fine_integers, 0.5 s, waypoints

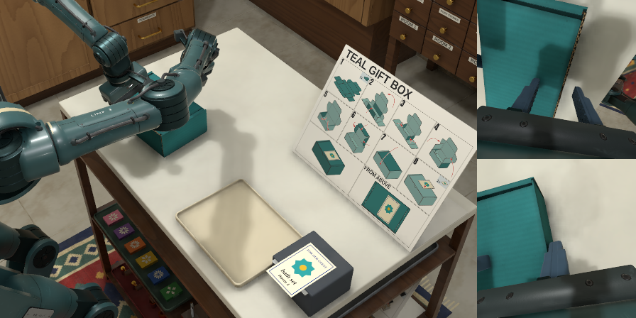R 594 -40 64, 1 43 -90, 100 -2 0, 0. L 451 -33 76, 19 0 -98, -98 1 -19, 56. Base. Camera -211 -1088 1108, 49 52 -70, 72 -70 -1
59426,-3996,6432,-19951,-19611,-4498,0,45121,-3252,7638,-21034,21337,-2051,5649,0,0,0

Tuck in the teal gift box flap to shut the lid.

58547,-6666,12391,-20371,-19888,-5032,3400,45120,-2680,11280,-21068,21418,-1941,5638,4,-6,-3
